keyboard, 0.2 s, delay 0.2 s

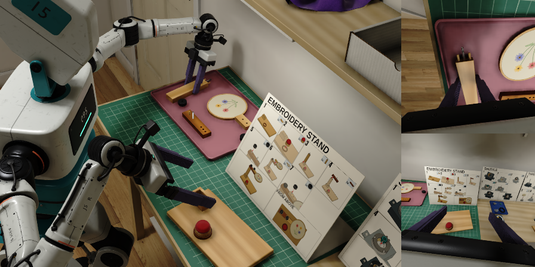R -11 929 901, 71 64 29, 38 0 -93, 128. L -39 1251 1721, -24 95 -19, 61 0 -79, 43. Base. Camera 1275, 0 65 76, 100 0 0

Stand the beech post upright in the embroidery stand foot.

L> a1 r18 x10
